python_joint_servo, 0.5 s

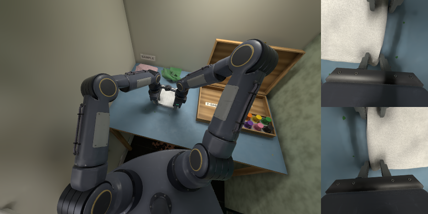R joints 16 38 10 110 -37 33 -37, 447 -233 23, 6 11 -99, 86 -50 0, 32. L joints -25 73 13 62 -27 59 -73, 515 -128 23, -5 -10 -99, -86 50 0, 31. Torso joints 466. Base. Head -15 57. Camera 41 -20 706, 52 -14 -84, -26 -97 0
right.servo_j([0.280, 0.655, 0.171, 1.914, -0.650, 0.575, -0.653])
right.gripper.move(0.032)
left.servo_j([-0.432, 1.272, 0.228, 1.086, -0.479, 1.023, -1.270])
left.gripper.move(0.031)
torso.move(0.466)
base.move(0.000, 0.000, 0.000)
head.move(-0.261, 0.995)

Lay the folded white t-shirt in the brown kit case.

right.servo_j([0.289, 0.663, 0.178, 1.894, -0.642, 0.587, -0.669])
right.gripper.move(0.014)
left.servo_j([-0.432, 1.294, 0.230, 1.045, -0.476, 1.044, -1.280])
left.gripper.move(0.013)
head.move(-0.259, 0.995)
